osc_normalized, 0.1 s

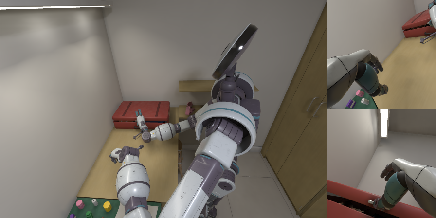R 776 -204 183, 73 -65 -24, 9 -26 96, 80, tips 21 6 153, 30 106 155, 6 107 154. L 578 295 208, 17 -3 -98, -97 15 -17, 52, tips 22 -22 153, 30 -94 154, 6 -94 154. Base. Camera 4 735 1056, 38 -74 -56, -90 -42 -6

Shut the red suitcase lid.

[0.002, -0.004, -0.030, 0.025, 0.010, -0.002, -0.10, 0.000, 0.000, 0.000, 0.000, 0.000, 0.000, 0.000, 0.000, 0.000, 0.000, 0.000, 0.000, 0.000, 0.000, 0.000, 0.13, 0.000, 0.000, 0.000, 0.000, 0.000, 0.000, 0.000, 0.000, 0.000, 0.000, 0.000, 0.000]
